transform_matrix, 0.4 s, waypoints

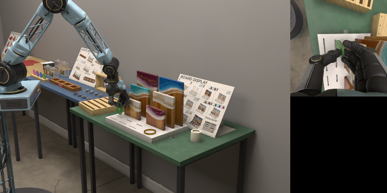R 653 74 115, 14 35 -93, 83 47 30, 0, tips 0 -4 173, 30 21 178, 0 19 179, -30 21 178. Base. Camera 595 -2060 812, 10 95 -29, 99 -10 0
matrix: -0.544 0.827 0.142 0.653 0.810 0.474 0.346 0.074 0.219 0.303 -0.927 0.115; gripper: 0.000; thumb: 0.000 -0.004 0.173; index: 0.030 0.021 0.178; middle: 0.000 0.019 0.179; ring: -0.030 0.021 0.178
base: 0.000 0.000 0.000

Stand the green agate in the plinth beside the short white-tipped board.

matrix: -0.547 0.827 0.129 0.653 0.805 0.476 0.355 0.074 0.232 0.298 -0.926 0.112; thumb: 0.000 0.006 0.167; index: 0.030 0.021 0.179; middle: 0.000 0.003 0.172; ring: -0.030 0.022 0.178
